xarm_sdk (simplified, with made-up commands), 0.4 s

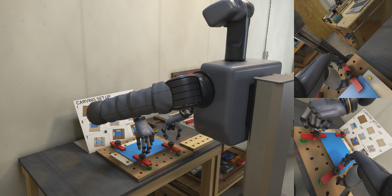R 416 -32 84, 1 0 -100, 80 61 1, 40, tips 15 20 124, 24 74 125, 6 74 125, -10 40 66, -21 39 59. L 388 173 82, 0 0 -100, 99 -10 0, 40, tips 15 -19 124, 24 -74 125, 6 -74 125, -10 -40 66, -21 -39 60. Base. Camera -507 762 628, 79 -55 -26, -57 -82 0
right.set_servo_cartesian([415.7, -31.8, 84.4, 179.6, 0.0, 127.2])
right.set_gripper_position(352)
right.move_thumb(14.8, 19.6, 124.3)
right.move_index(23.7, 74.1, 125.3)
right.move_middle(6.3, 74.5, 125.2)
right.move_ring(-9.8, 40.1, 65.9)
right.move_little(-21.3, 39.2, 59.5)
left.set_servo_cartesian([388.0, 173.2, 81.6, 179.9, 0.0, 84.1])
left.set_gripper_position(351)
left.move_thumb(15.1, -19.2, 124.2)
left.move_index(24.2, -73.6, 125.4)
left.move_middle(6.1, -73.9, 125.4)
left.move_ring(-9.6, -40.4, 66.3)
left.move_little(-21.1, -39.3, 59.5)
base.move(0.0, 0.0, 0.0)

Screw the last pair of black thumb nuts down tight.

right.set_servo_cartesian([438.5, -77.8, 139.5, 179.6, 0.0, 132.4])
right.set_gripper_position(546)
right.move_thumb(14.8, 9.0, 124.3)
right.move_index(23.7, 85.3, 125.3)
right.move_middle(6.3, 85.6, 125.2)
right.move_ring(-9.8, 40.1, 66.0)
right.move_little(-21.1, 39.3, 59.4)
left.set_servo_cartesian([381.5, 225.4, 123.7, 180.0, -0.1, 79.3])
left.set_gripper_position(549)
left.move_thumb(15.1, -8.1, 124.2)
left.move_index(24.0, -85.8, 125.3)
left.move_middle(6.1, -85.4, 125.4)
left.move_ring(-9.7, -40.6, 65.9)
left.move_little(-21.3, -39.4, 59.1)
